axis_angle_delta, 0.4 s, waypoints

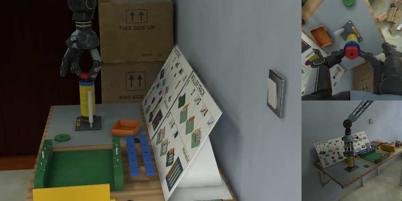R 411 756 205, 1 0 -100, -96 28 -1, 37, tips 0 -31 175, 30 95 176, 0 29 177, -30 95 176. Camera 1217 -962 723, -29 90 -32, 95 30 -1

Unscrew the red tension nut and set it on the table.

position: -0.2 -0.3 -0.1; rotation: -0.01 0.00 1.00 44.0; gripper: 2.2; thumb: 0.0 2.0 -0.7; index: 0.0 0.0 0.0; middle: 0.0 -3.0 -1.2; ring: 0.0 0.0 0.0
